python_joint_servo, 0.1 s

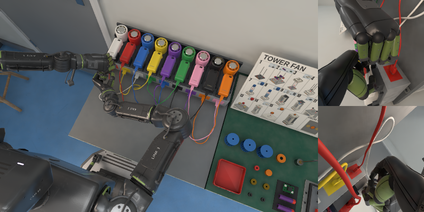R joints 85 15 -114 104 -12 -47 -4, 535 104 83, 99 16 0, -14 89 -44, 0, tips 18 40 106, 19 50 108, 7 45 63, -10 43 56, -22 42 51. L joints 106 45 -126 104 28 -6 7, 577 111 96, 78 -7 -62, 7 100 -3, 3, tips 18 -34 106, 19 -57 108, 6 -45 63, -10 -43 56, -22 -41 51. Torso joints 342. Base. Camera 174 -274 951, 30 10 -95, 34 -94 1
right.servo_j([1.477, 0.258, -1.990, 1.816, -0.213, -0.826, -0.071])
right.gripper.move(0.000)
right.move_thumb(0.018, 0.040, 0.106)
right.move_index(0.019, 0.050, 0.108)
right.move_middle(0.007, 0.045, 0.063)
right.move_ring(-0.010, 0.043, 0.056)
right.move_little(-0.022, 0.042, 0.051)
left.servo_j([1.857, 0.778, -2.205, 1.819, 0.488, -0.102, 0.129])
left.gripper.move(0.003)
left.move_thumb(0.018, -0.034, 0.106)
left.move_index(0.019, -0.057, 0.108)
left.move_middle(0.006, -0.045, 0.063)
left.move_ring(-0.010, -0.043, 0.056)
left.move_little(-0.022, -0.041, 0.051)
torso.move(0.342)
base.move(0.000, 0.000, 0.000)

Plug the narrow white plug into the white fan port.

right.servo_j([1.480, 0.257, -1.989, 1.812, -0.209, -0.821, -0.071])
right.move_thumb(0.018, 0.046, 0.103)
right.move_index(0.020, 0.045, 0.104)
right.move_ring(-0.011, 0.043, 0.056)
left.servo_j([1.836, 0.781, -2.184, 1.808, 0.481, -0.104, 0.130])
left.gripper.move(0.000)
left.move_thumb(0.019, -0.045, 0.101)
left.move_index(0.020, -0.046, 0.101)
left.move_middle(0.007, -0.044, 0.063)
left.move_little(-0.021, -0.041, 0.051)
